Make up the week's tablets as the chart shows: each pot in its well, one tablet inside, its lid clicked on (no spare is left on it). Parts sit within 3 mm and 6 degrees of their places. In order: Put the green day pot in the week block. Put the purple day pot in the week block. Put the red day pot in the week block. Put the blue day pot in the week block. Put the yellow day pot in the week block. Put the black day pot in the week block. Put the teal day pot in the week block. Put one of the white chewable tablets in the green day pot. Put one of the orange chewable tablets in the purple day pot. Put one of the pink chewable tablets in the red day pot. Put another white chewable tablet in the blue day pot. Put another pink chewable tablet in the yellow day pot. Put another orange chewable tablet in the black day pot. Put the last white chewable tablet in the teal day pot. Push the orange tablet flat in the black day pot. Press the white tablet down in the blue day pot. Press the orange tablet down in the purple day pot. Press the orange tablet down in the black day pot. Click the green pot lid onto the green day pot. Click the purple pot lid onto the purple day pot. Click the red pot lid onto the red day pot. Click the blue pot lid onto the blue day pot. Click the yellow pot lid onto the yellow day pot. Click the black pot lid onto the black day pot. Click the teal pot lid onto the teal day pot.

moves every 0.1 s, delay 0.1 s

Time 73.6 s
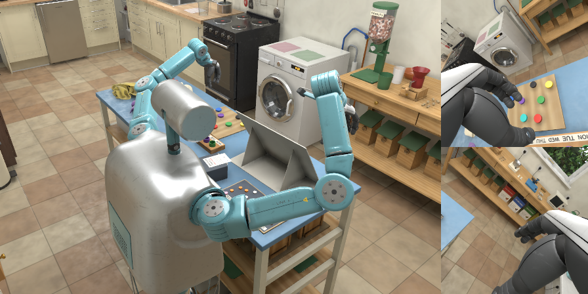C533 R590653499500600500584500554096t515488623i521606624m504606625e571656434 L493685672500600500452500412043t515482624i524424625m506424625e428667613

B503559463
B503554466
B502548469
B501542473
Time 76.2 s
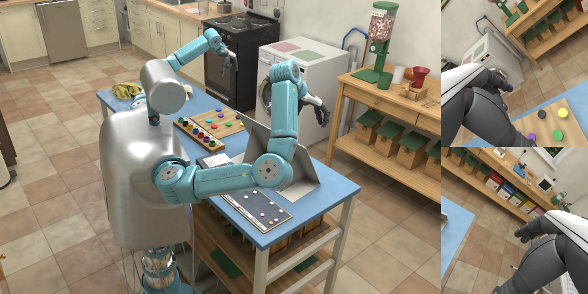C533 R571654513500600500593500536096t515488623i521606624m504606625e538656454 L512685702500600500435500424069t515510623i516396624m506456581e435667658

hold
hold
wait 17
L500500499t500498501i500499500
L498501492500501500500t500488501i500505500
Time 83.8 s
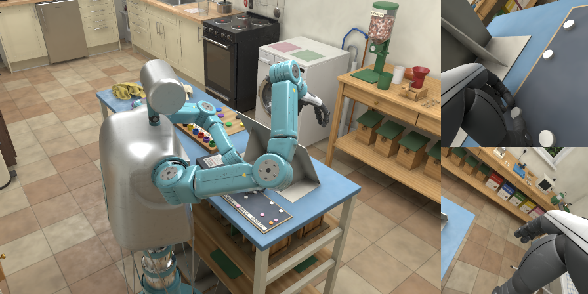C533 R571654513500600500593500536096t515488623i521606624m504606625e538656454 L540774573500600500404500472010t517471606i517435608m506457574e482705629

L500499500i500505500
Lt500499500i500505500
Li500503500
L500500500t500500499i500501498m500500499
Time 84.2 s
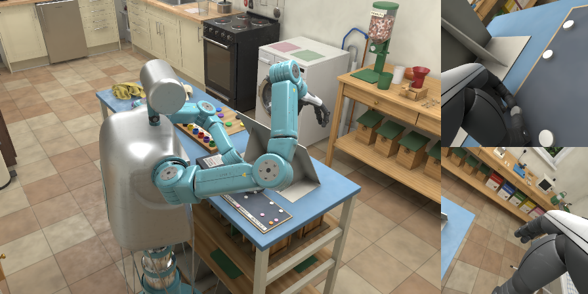C533 R571654513500600500593500536096t515488623i521606624m504606625e538656454 L540774573500600500404500472004t517468606i518441608m506457574e482705629

Lt501498498i501502497m500500497
hold
Lt501497499i501504499m500500497
Lm500500497
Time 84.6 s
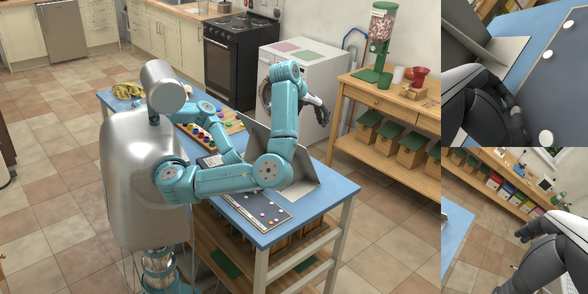C533 R571654513500600500593500536096t515488623i521606624m504606625e538656454 L540774573500600500404500472003t518467605i519441607m506457572e482705629

Lm500500497
Lt499498499m500500497
hold
Lm500500497
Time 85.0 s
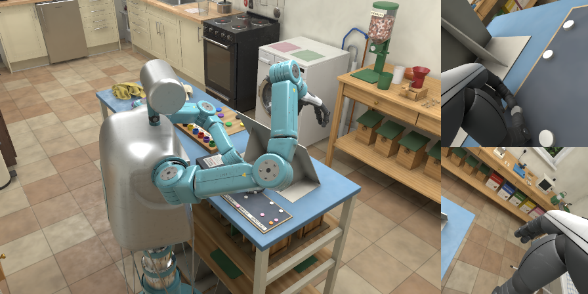C533 R571654513500600500593500536096t515488623i521606624m504606625e538656454 L540774573500600500404500472003t518467606i519441608m506456568e482705629

L500496500
L499490501
L497478505501502500500t500498499m500499499
L493466509501504500500
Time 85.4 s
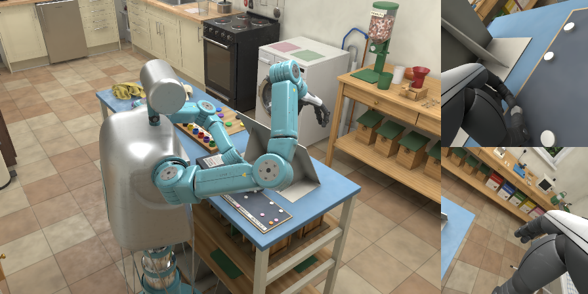C533 R571654513500600500593500536096t515488623i521606624m504606625e538656454 L540772573500600500404500472003t518467606i519441608m506456565e482704629

L486461518500508500500e484472528
L478462527500513501500e472468537
L471468534500516501500e458470543
L467475538500516501500
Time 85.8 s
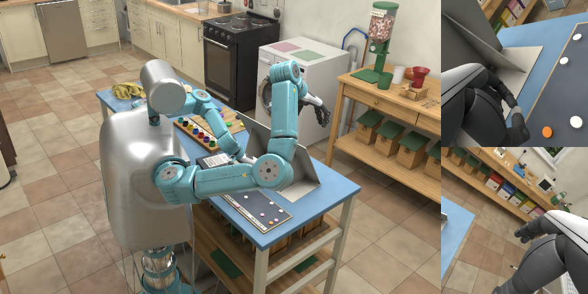C533 R571654513500600500593500536096t515488623i521606624m504606625e538656454 L534757580500600501401500484003t518467606i519441608m506456565e475693640

L464482541500515501500
L462488541500513501500
L461493542499510500500
L461496542499506500500
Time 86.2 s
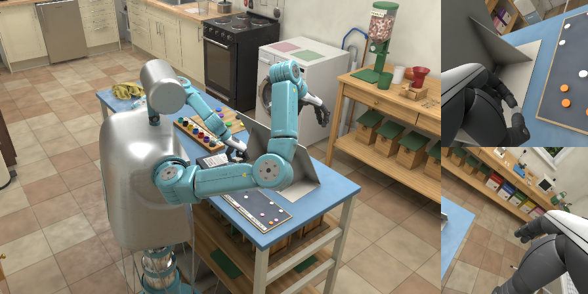C533 R571654513500600500593500536096t515488623i521606624m504606625e538656454 L519748597500600501400500506003t518467606i519441608m506456565e450685656

L462498544500501501500
L464500545500496501500
L469502547500491501500
L473504549500487501500
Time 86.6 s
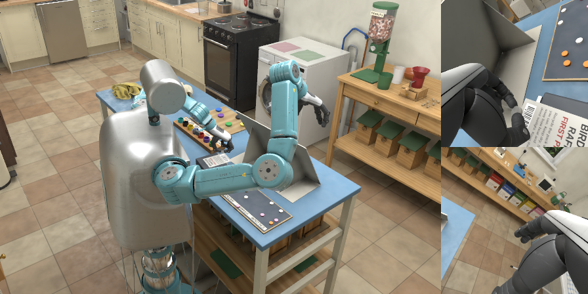C533 R571654513500600500593500536096t515488623i521606624m504606625e538656454 L502747616500600500400500509003t518467606i519441608m506456565e419683659

L480505547500483500500
L486506545501482500500
L491507542501481500500
L494509539500481501500
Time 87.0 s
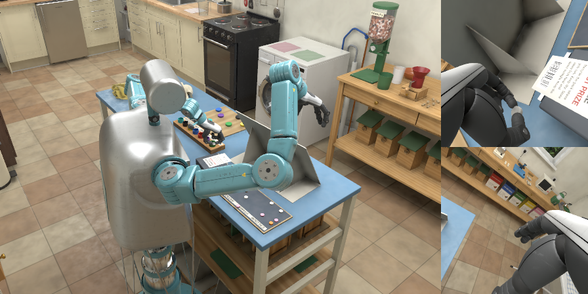C533 R570653513500600500593500536096t515488623i521606624m504606625e538656454 L493749635500600500401500486003t518467606i519441608m506456565e402683656

L496510537500481500500
L498512537500481500500
L499516536501481500500
L500519534501482500500
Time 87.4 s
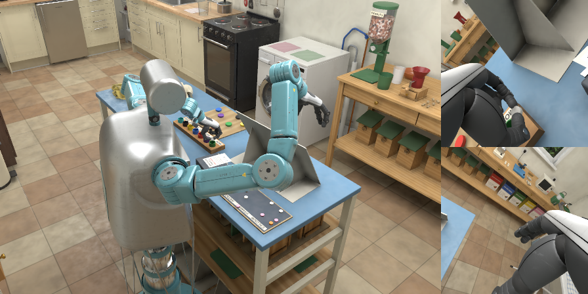C533 R571654513500600500593500536096t515488623i521606624m504606625e538656454 L490753652500600499409500459003t518467606i519441608m506456565e400683655

L500520525500487500500
L501519514500492500500
L500513506
L500505502
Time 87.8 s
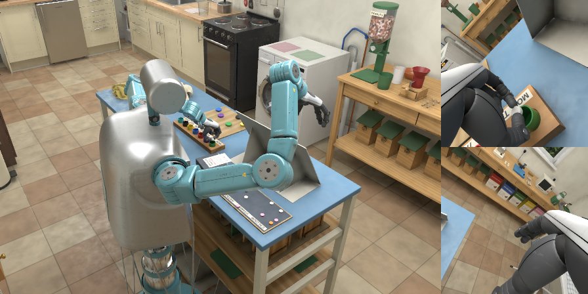C533 R571654513500600500593500536096t515488623i521606624m504606625e538656454 L490762663500600499419500441003t518467606i519441608m506456565e404684656

hold
hold
L500502499
L500505499i500503498
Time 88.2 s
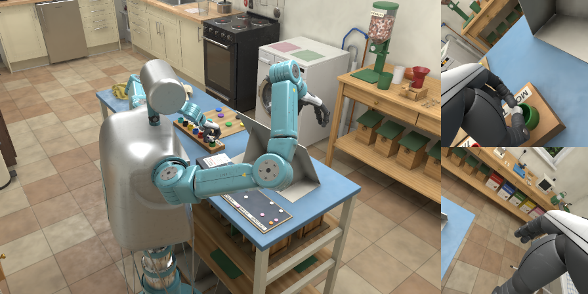C533 R571654513500600500593500536096t515488623i521606624m504606625e538656454 L490763663500600500419500441003t518467606i519441608m506456565e404684657

Lt500499500i500501500
L500502500t500501500i500499500
Lt500502500i500499500
Lt500504500i500495500m500500501
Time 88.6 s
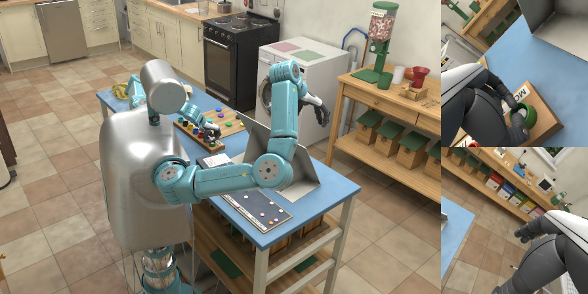C533 R571654513500600500593500536096t515488623i521606624m504606625e538656454 L490764663500600500419500441004t518467606i518441608m506456565e405684657

Lt500505501i499493500m500501505
Lt500503500m500500506
Lm500500506
Lm500500505
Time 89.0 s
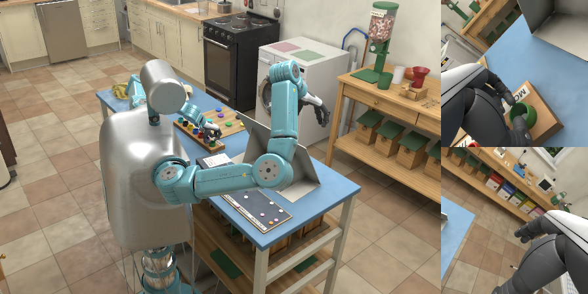C533 R571654513500600500593500536096t515488623i521606624m504606625e538656454 L490765663500600500419500441012t518472607i518434608m506456570e405684657

Li500500499
hold
hold
L499492495500502500500
L497484487500505500500
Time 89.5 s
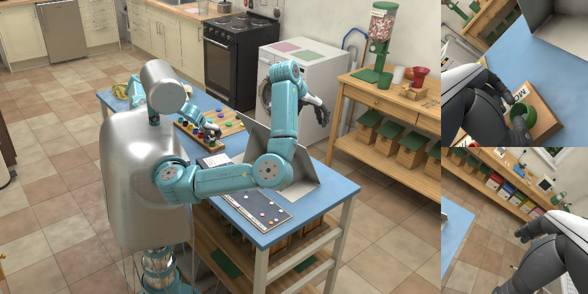C533 R571654513500600500593500536096t515488623i521606624m504606625e538656454 L490764663500600500419500441012t518472606i518434607m506456574e405684657

L495480473500511500500
L494479461500515500500
L496480455500518500500
L500482452500519500500
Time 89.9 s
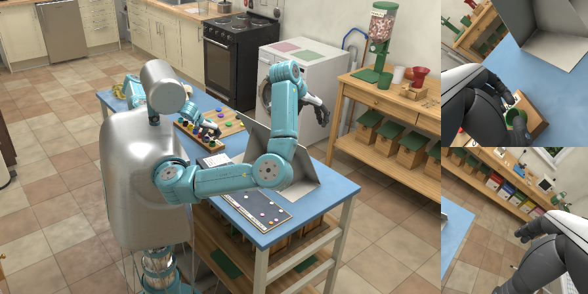C533 R571654513500600500593500536096t515488623i521606624m504606625e538656454 L489757652500600500412500453012t518472606i518434607m506456574e400683655

L507484450500518500500
L515485449500517501500
L525488452499513501500
L534491456499510500500
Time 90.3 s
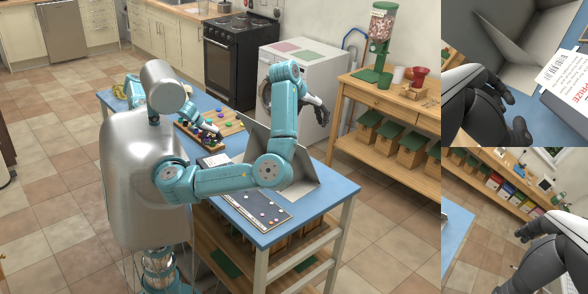C533 R570653513500600500593500536096t515488623i521606624m504606625e538656454 L492749631500600501402500478012t518472606i518434607m506456574e404683656

L540496459499507500500e566505506
L542500462
L543503463
L541508461500499500500
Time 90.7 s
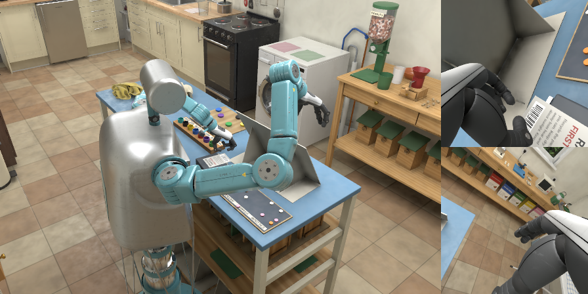C533 R571653513500600500593500536096t515488623i521606624m504606625e538656454 L508747614500600500401500489012t518472606i518434607m506456574e430685659

L537512459500498499500
L532515456500497499500e560515474
L525519453500496499500e555516470
L518523452500496499500
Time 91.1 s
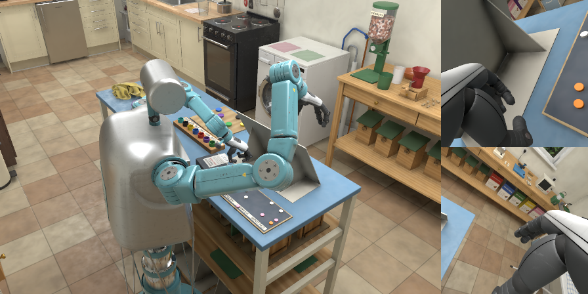C533 R571654513500600500593500536096t515488623i521606624m504606625e538656454 L524752596499600500401499486012t518472606i518434607m506456574e458691652

L512530458500497499500
L508535466500498500500
L504532480
L501523492e505513490
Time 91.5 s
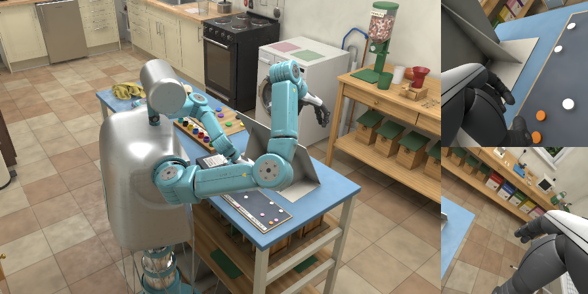C533 R571654513500600500593500536096t515488623i521606624m504606625e538656454 L530764578499600500402499481012t518472606i518434607m506456574e474702639

L499513498500500499500e501505497
hold
L500500500
hold
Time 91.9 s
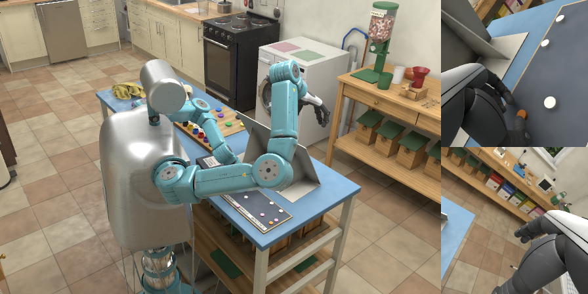C533 R571653513500600500593500536096t515488623i521606624m504606625e538656454 L531771576500600500402500481012t518472606i518434607m506456574e475705636

L500500500
L500505500
L500509500t500497500i500502500
L500508500t500495500i500505500
L500504500
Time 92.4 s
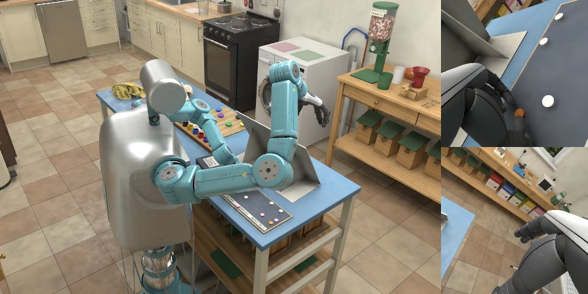C533 R571654513500600500593500536096t515488623i521606624m504606625e538656454 L531773576500600500402500481011t518471606i518434607m506456574e475706636

Li501505500
Li501505500
Lt500499500i501505500
Lt500498500i499500500
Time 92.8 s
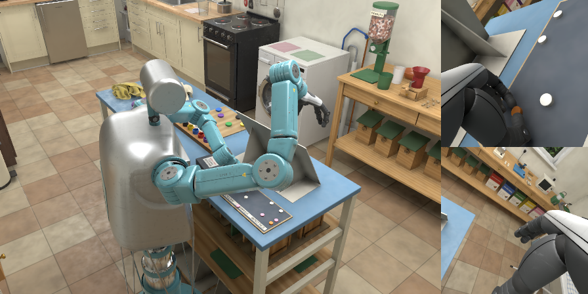C533 R571654513500600500593500536096t515488623i521606624m504606625e538656454 L531774576500600500402500481004t518467606i518440608m506456574e475707635

Lt500500499i500501499
L500501500t500499498i500503498m500500497
L500500500
L500495500t501497499i501504499m500500497
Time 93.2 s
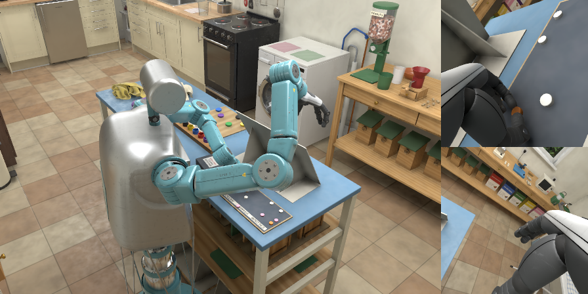C533 R571654513500600500593500536096t515488623i521606624m504606625e538656454 L531774576500600500402500481003t518467606i518441607m506456573e475707635

L499488502m500500497
L496478509500499500500t500497499m500500497
L492469517m500500497
L487464527500499500500m500500497e481474525
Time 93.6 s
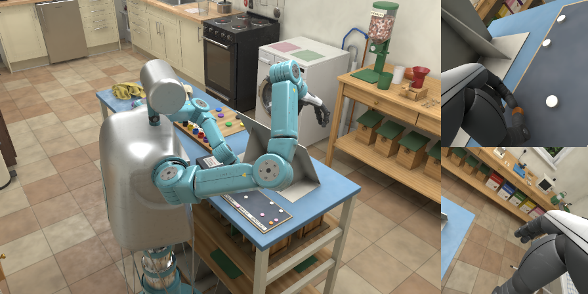C533 R571654513500600500593500536096t515488623i521606624m504606625e538656454 L530769578500600500402500480003t518467606i519441608m506456569e474704638

L482465536500498500500e471472530
L478469542m500500497e461475531
L475474544500499501500e453478530
L473480545500499501500e447480526
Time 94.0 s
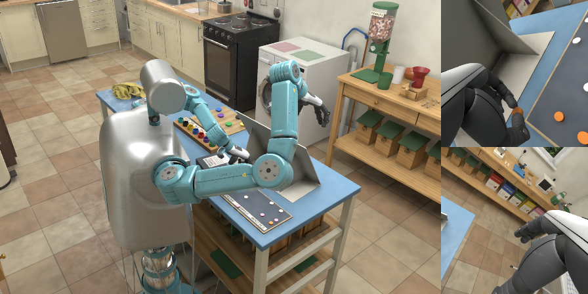C533 R571654513500600500593500536096t515488623i521606624m504606625e538656454 L523754592501600500402501478003t518467606i519441608m506456566e462694650

L471484545
L468488546500499500500
L467492546500498500500
L467496546500497501500
